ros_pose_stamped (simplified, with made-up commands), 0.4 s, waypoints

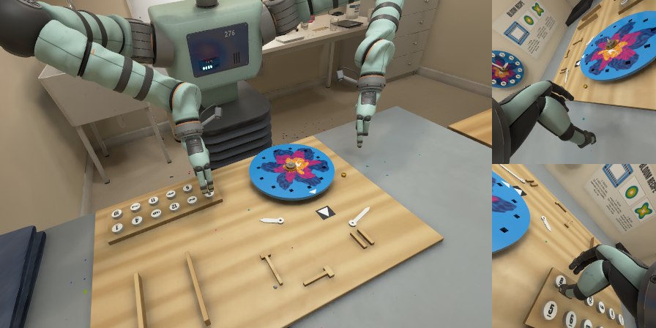R 438 -180 69, 0 0 -100, 98 -18 0, 31, tips 13 18 104, 17 62 105, 4 61 105. L 480 236 79, 0 0 -100, -77 64 0, 48, tips 13 2 103, 12 -80 105, 5 -37 62. Base. Camera 915 -239 480, -74 25 -62, 40 91 -10
right_pose: {position: {x: 0.4382, y: -0.1796, z: 0.0687}, orientation: {x: -0.769, y: -0.640, z: -0.001, w: 0.001}}
right_gripper: {position: 0.0313}
right_thumb: {thumb_x: 0.0130, thumb_y: 0.0176, thumb_z: 0.1040}
right_index: {index_x: 0.0174, index_y: 0.0617, index_z: 0.1052}
right_middle: {middle_x: 0.0036, middle_y: 0.0612, middle_z: 0.1050}
left_pose: {position: {x: 0.4797, y: 0.2357, z: 0.0791}, orientation: {x: -0.425, y: 0.905, z: 0.000, w: 0.002}}
left_gripper: {position: 0.0480}
left_thumb: {thumb_x: 0.0128, thumb_y: 0.0022, thumb_z: 0.1034}
left_index: {index_x: 0.0124, index_y: -0.0803, index_z: 0.1045}
left_middle: {middle_x: 0.0047, middle_y: -0.0365, middle_z: 0.0623}
base: {forward: 0.0000, left: 0.0000, turn_left: 0.000}

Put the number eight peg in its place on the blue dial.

right_pose: {position: {x: 0.4399, y: -0.1800, z: 0.0357}, orientation: {x: -0.768, y: -0.640, z: -0.001, w: 0.001}}
right_gripper: {position: 0.0316}
right_thumb: {thumb_x: 0.0130, thumb_y: 0.0178, thumb_z: 0.1045}
right_index: {index_x: 0.0173, index_y: 0.0618, index_z: 0.1052}
right_middle: {middle_x: 0.0036, middle_y: 0.0613, middle_z: 0.1051}
left_pose: {position: {x: 0.4798, y: 0.2359, z: 0.0791}, orientation: {x: -0.425, y: 0.905, z: 0.000, w: 0.001}}
left_gripper: {position: 0.0478}
left_thumb: {thumb_x: 0.0130, thumb_y: 0.0022, thumb_z: 0.1038}
left_index: {index_x: 0.0129, index_y: -0.0804, index_z: 0.1046}
left_middle: {middle_x: 0.0047, middle_y: -0.0365, middle_z: 0.0622}
base: {forward: -0.0001, left: 0.0000, turn_left: 0.000}
